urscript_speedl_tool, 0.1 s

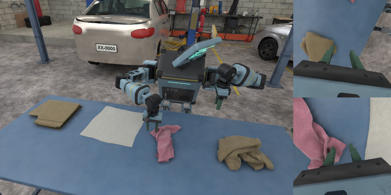R 49 734 849, 0 100 0, -98 0 20, 42. L 419 549 855, 1 100 1, 20 -2 98, 50. Base. Camera 1588, 1 51 86, 100 -2 0

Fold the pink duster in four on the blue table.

speedl(in_tool([-0.001, -0.005, -0.002, 0.00, 0.00, 0.00]), a=5) # right
rq_move(157) # right
speedl(in_tool([0.000, 0.000, 0.000, 0.00, 0.00, 0.00]), a=5) # left
rq_move(139) # left
set_base([0.000, 0.000, 0.00])
